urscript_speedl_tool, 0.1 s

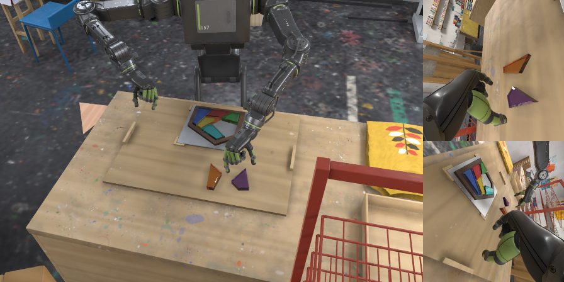R -302 968 1166, -12 90 -41, 96 0 -28, 36, tips 15 12 124, 15 82 125, 6 44 74, -10 40 66, -21 39 59. L 54 1002 873, 14 91 -38, 94 0 34, 54, tips 15 0 125, 15 -94 125, 6 -44 74, -10 -40 66, -21 -39 59. Base. Camera 1111, -3 71 70, 100 4 0

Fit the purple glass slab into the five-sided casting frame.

speedl(in_tool([0.000, 0.000, 0.000, 0.00, 0.00, 0.00]), a=5) # right
rq_move(160) # right
set_thumb([0.000, 0.000, 0.000]) # right
set_index([0.000, 0.000, 0.000]) # right
set_middle([0.000, 0.000, 0.000]) # right
set_ring([0.000, 0.000, 0.000]) # right
set_little([0.000, 0.000, 0.000]) # right
speedl(in_tool([0.014, 0.000, 0.033, 0.00, 0.00, 0.00]), a=5) # left
rq_move(111) # left
set_thumb([0.000, 0.000, 0.000]) # left
set_index([0.000, 0.000, 0.000]) # left
set_middle([0.000, 0.000, 0.000]) # left
set_ring([0.000, 0.000, 0.000]) # left
set_little([0.000, 0.000, 0.000]) # left
set_base([0.000, 0.000, 0.00])
